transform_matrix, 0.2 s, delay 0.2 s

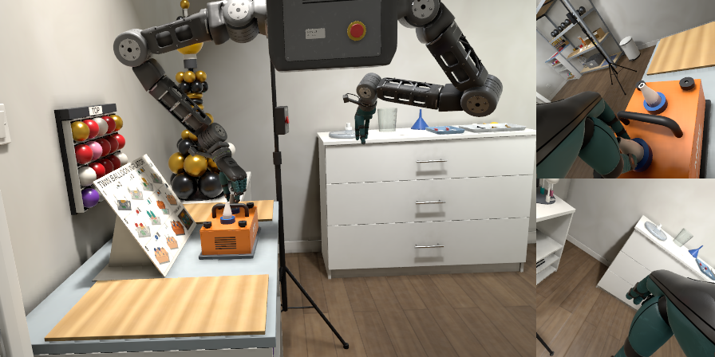R 371 -137 253, 0 0 -100, 100 -1 0, 96, tips 15 -12 123, 21 106 124, 4 106 125, -13 107 122. L 26 310 124, -1 0 -100, 69 73 0, 7, tips 14 -31 124, 16 -61 125, 7 -44 64, -10 -42 57. Base. Camera -1239 100 476, 97 7 -22, 6 -100 -6
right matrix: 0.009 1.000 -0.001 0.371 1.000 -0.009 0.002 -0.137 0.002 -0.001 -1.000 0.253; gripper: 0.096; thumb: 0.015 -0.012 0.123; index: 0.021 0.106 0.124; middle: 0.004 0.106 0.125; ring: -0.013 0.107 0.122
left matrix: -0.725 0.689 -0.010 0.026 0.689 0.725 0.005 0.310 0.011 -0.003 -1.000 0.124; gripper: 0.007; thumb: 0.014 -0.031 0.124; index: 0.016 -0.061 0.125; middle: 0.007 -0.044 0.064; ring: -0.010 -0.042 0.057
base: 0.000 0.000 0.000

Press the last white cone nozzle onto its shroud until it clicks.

right matrix: 0.009 1.000 -0.001 0.370 1.000 -0.009 0.000 -0.139 0.000 -0.001 -1.000 0.254
left matrix: -0.725 0.688 -0.007 0.025 0.688 0.725 0.004 0.310 0.008 -0.002 -1.000 0.126; gripper: 0.000; thumb: 0.014 -0.032 0.123; index: 0.016 -0.059 0.124
